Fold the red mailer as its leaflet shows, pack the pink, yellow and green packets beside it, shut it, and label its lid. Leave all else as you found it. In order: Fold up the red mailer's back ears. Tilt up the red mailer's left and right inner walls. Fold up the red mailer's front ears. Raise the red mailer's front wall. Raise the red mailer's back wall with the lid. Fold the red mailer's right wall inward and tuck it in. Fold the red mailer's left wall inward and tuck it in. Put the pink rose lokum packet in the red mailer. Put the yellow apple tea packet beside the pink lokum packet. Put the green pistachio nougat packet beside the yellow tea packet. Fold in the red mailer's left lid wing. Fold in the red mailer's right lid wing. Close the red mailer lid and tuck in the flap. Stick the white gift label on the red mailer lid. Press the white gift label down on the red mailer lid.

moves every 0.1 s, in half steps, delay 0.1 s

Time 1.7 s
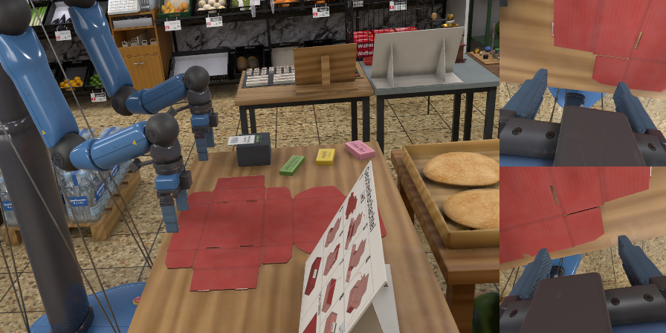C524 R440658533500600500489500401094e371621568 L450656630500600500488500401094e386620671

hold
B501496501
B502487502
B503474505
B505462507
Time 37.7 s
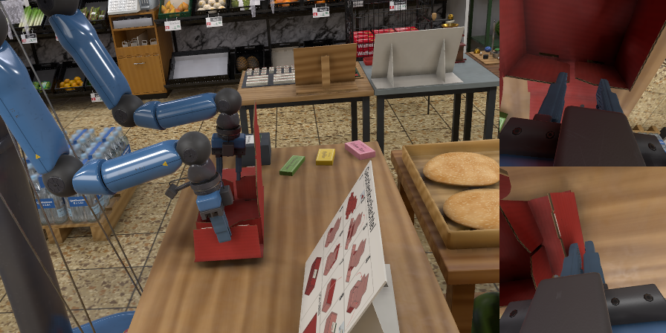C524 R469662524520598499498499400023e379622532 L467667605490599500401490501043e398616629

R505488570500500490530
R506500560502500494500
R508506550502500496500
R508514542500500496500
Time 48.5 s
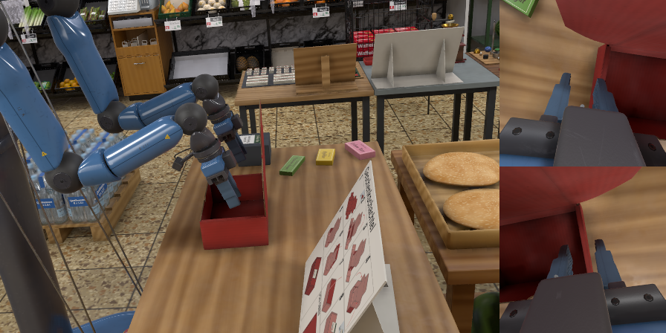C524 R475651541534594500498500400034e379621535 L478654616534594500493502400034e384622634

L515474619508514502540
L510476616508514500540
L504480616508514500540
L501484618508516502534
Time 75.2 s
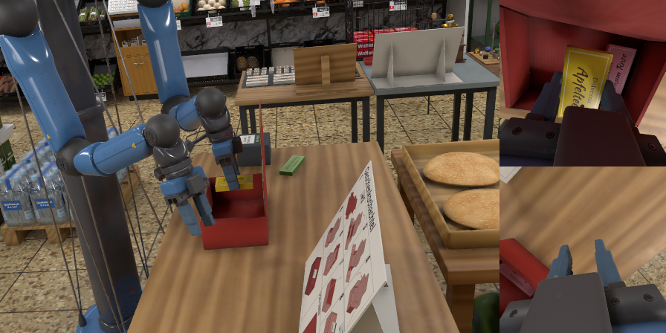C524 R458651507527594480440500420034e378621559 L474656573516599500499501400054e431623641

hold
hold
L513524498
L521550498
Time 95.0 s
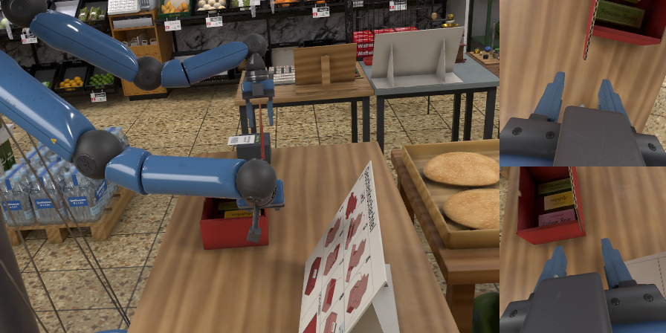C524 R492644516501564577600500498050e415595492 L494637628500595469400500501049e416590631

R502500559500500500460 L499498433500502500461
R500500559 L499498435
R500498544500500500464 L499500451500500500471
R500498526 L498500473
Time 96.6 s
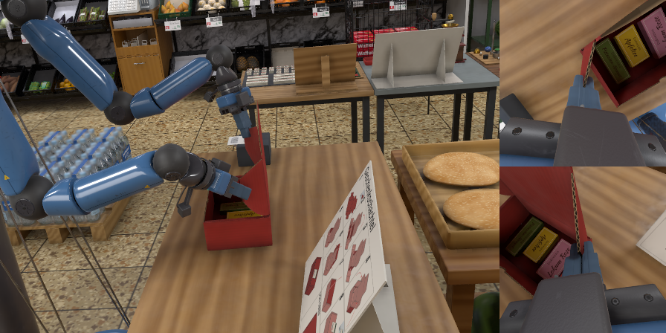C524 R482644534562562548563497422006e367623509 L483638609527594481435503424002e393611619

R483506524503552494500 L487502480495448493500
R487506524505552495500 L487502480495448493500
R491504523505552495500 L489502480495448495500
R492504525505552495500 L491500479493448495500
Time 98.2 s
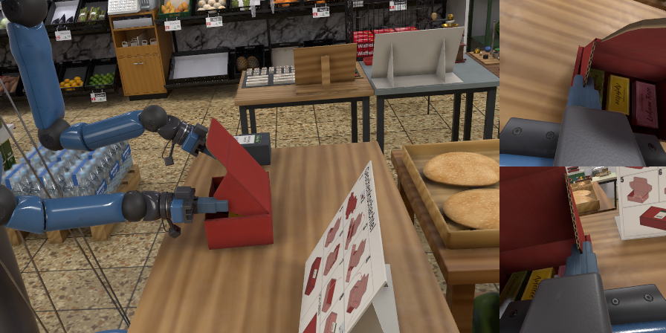C524 R470656543600504498498501400002e346625507 L468650601582557501503497400002e342625618

hold
hold
hold
hold
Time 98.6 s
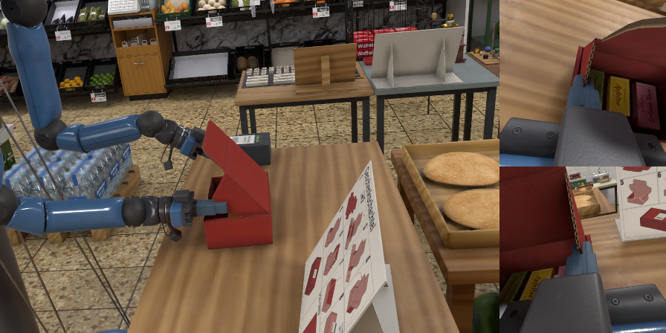C524 R469657544600502498498501400002e347625508 L467651601583555501503497400002e341625618

L498496500
hold
hold
L500496498498500498514
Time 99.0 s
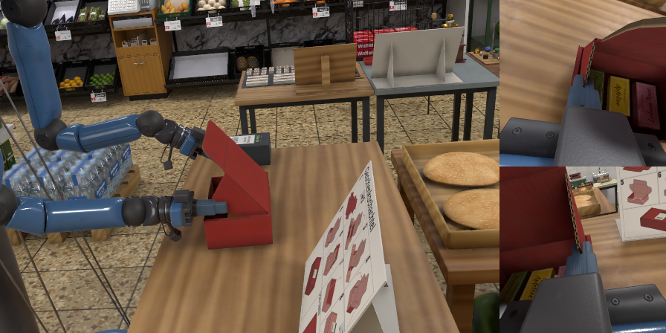C524 R469657544600502498498501400002e346625508 L467651601583555501503497400002e341625618

L500496498499500496520
hold
L498498500
hold
L494496501
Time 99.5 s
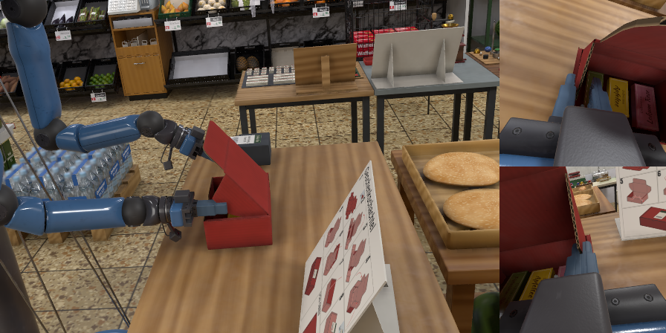C524 R469657543600503498498501400002e347625508 L467650601584554500503497400022e340625618

L469480502
L448466509
L465468550
L498474589502502500503
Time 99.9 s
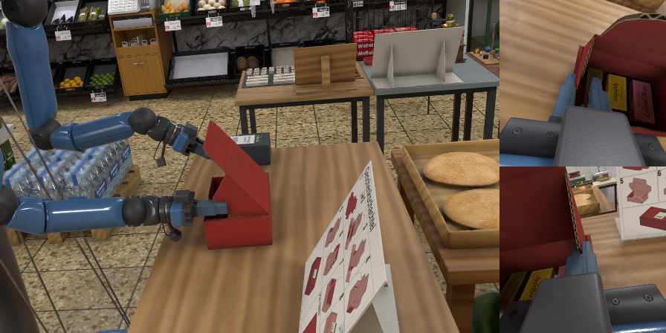C524 R469657543600503498498501400002e347625508 L461646602584554500503496400022e334624620

L518456589508508503500
L523432566518516504500
L524416532533530507500
L520408501545542510500
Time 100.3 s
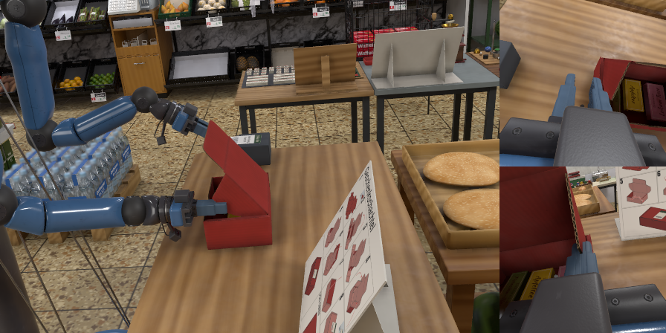C524 R469657543600503498497501400002e346625508 L463636619583556498496503400025e337625617

L516410474549548513500
L514422456549548513500
L507446432551548513500
L500472411551548513533
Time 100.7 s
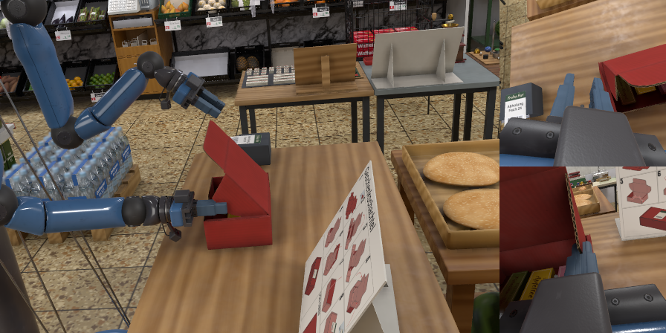C524 R469657543600503498498501400002e347625508 L467616613575566491457538418025e360624617

L496490400549548513500
L494496400549548513500
L493498402549548513500
L494498400547548512500
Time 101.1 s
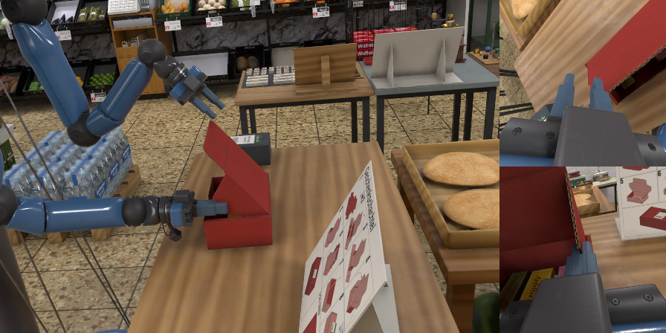C524 R469657543600503498498501400002e347625508 L466613591564576493429556458033e371621610

L494498400543544512500
L498500399537538509500
L514508397522522505500
L529516403
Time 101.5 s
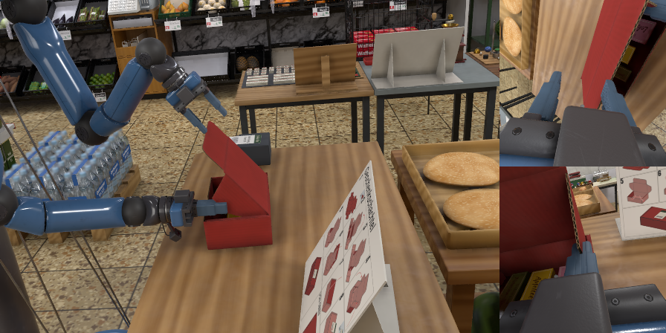C524 R469657543600503498498501400002e346625508 L466613572557582498418557497058e378617600

L525520433498502500500
R494502511494496499500
hold
hold
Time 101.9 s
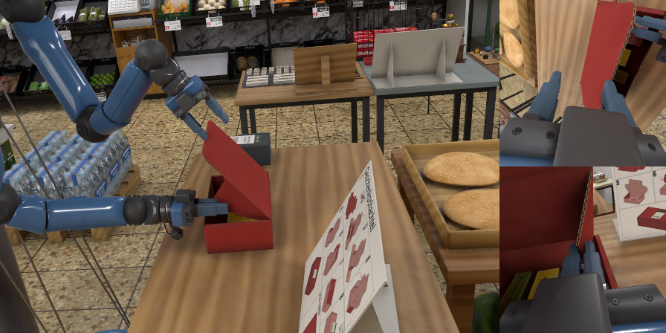C524 R470656542600502495495504400009e348625509 L467613560554584502416554504058e383613593

hold
R496502501
hold
hold
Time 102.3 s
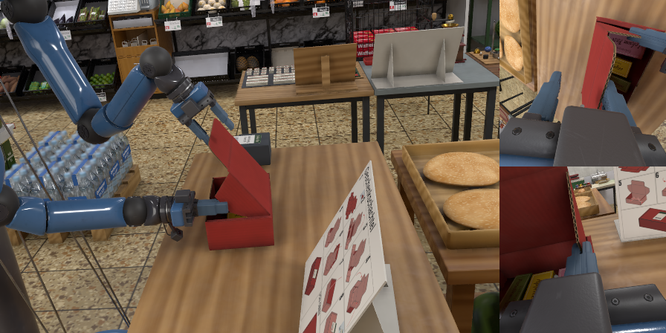C524 R470657543600502497497502400002e347625508 L470616558556583499417556502058e382614594

hold
L486486498
L472472498
L470464498
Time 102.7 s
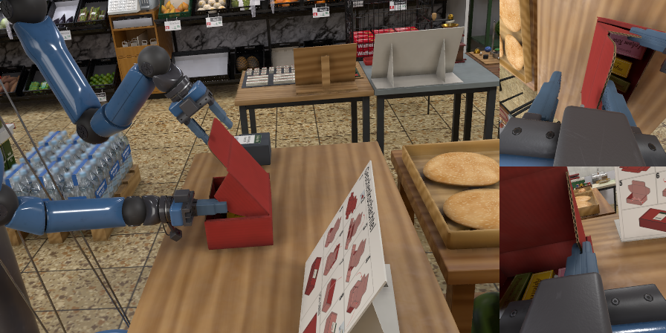C524 R469657543600502497497501400002e347625508 L468615559556583499417556502058e382614594

L480462499
L504464501
L524472501
L536490501
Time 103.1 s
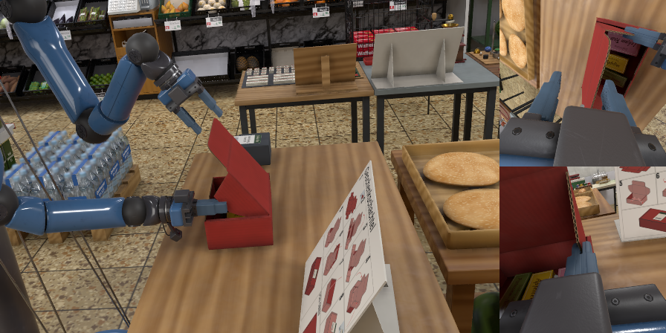C524 R469657543600501497497501400002e347625508 L465607558557582499418557502058e383613592

L538514499
L535540499
L528556500
L516540500
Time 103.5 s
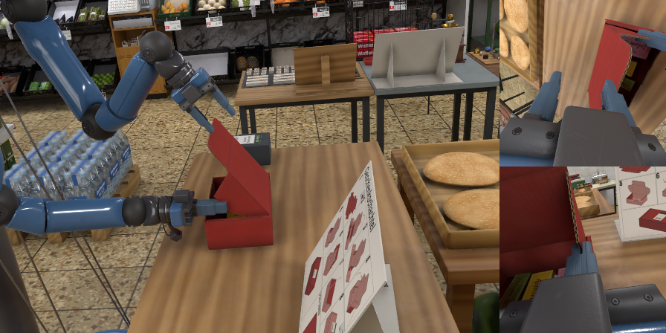C524 R469657543600501497497501400002e347625508 L473609558556583499417556502058e387611592

L504514501
hold
hold
R500502500500500500511 L490508501
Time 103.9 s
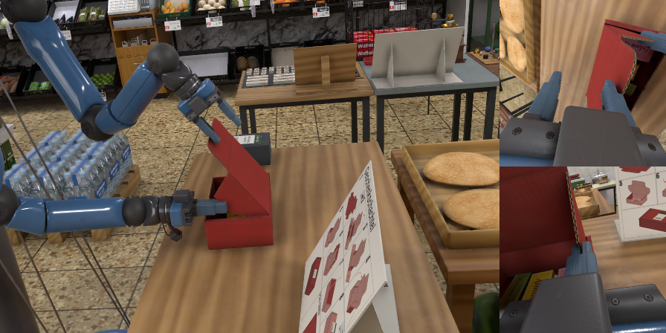C524 R469657543600501497497501400002e347625508 L475615558556583499417556502058e386612593

L480516501
L480514501
R502500500 L486510500
R506498499 L486510500
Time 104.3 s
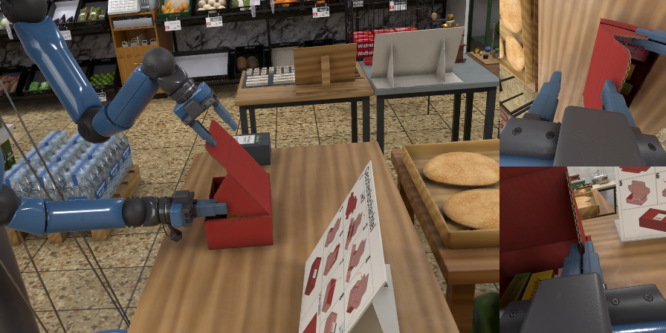C524 R469657543600501497497501400013e347625508 L472617558557582499418557502058e383614594

R508498499 L486510500
R510498499 L488508500
R512498500 L490506501
hold
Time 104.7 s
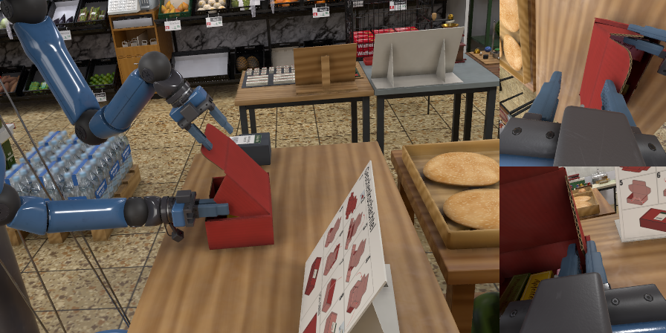C524 R471657543600501497497501400013e348625509 L469619559557582499418557501057e380615595

R502500500
R500500500500500500487
hold
hold
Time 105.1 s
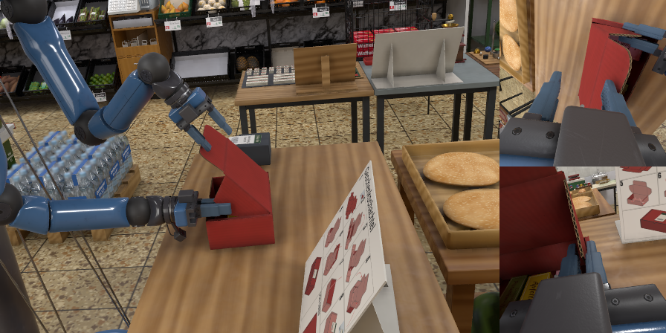C524 R472657543600501497497501400012e349625509 L469619559557582499418557501058e380615595

hold
hold
hold
L486520502499498504500
L475540503499496506500
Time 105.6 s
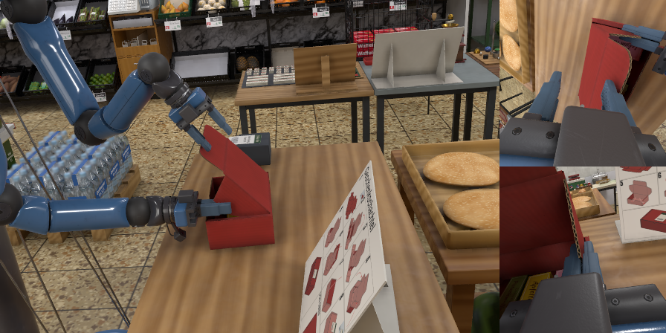C524 R472657543600501497497501400006e349625509 L468620559556583499417556501058e379616596

L478550501501498510500
L486554502500500514500
L498558502500498516500
L508560501502498518500
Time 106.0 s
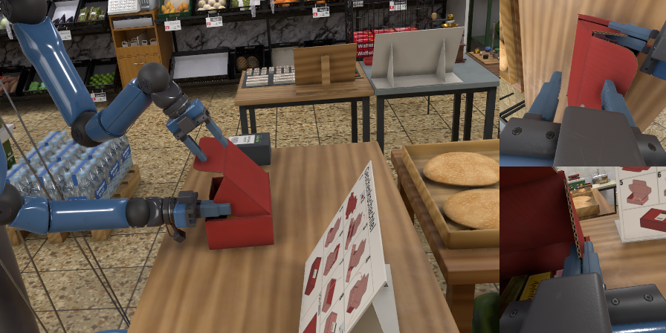C524 R471657543600501497497501400006e349625509 L465630559550587499413550500057e377617597

L520556501501500522500
L526550500500500526500
R502496500 L526544500500500532500
L526536502500500532488
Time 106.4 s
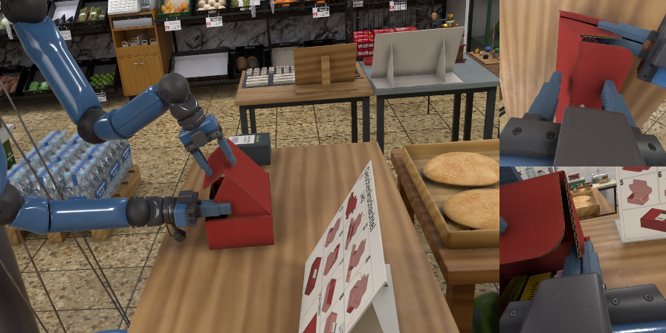C524 R472657543600502497497501400006e349625509 L468639559536593500407536500058e383614596

L524522503500500512500
L518512502501500494482
L516510500500500502500
L514508500499500520500
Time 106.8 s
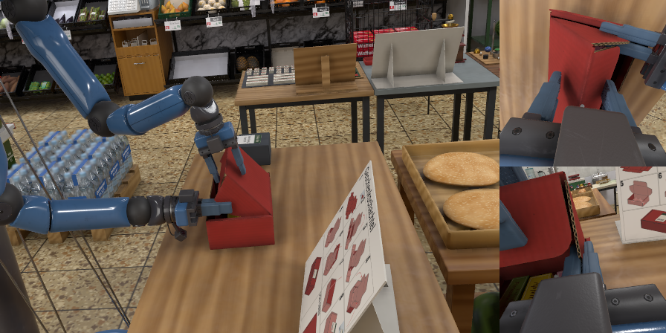C524 R472657543600501497497501400006e349625509 L473644559525597500403525500058e390610594

L510506501501500520500
L506508501500500512500
hold
hold
